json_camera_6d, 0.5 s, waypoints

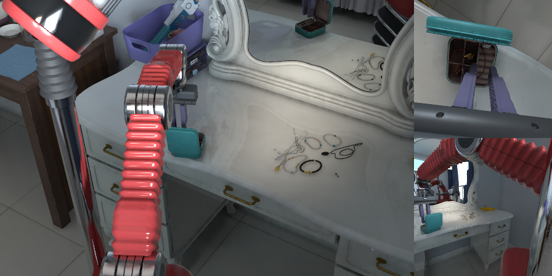R -90 -27 1949, 4 78 62, -98 -7 16, 21. Camera 2037, -4 -79 -62
{"arm": {"position": [-0.090, -0.027, 1.949], "rotation": [-0.169, 0.620, -0.766, -0.985, -0.072, 0.159], "gripper": 0.021}}

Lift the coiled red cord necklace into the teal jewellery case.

{"arm": {"position": [-0.079, -0.113, 1.916], "rotation": [-0.168, 0.631, -0.757, -0.985, -0.071, 0.159], "gripper": 0.060}}
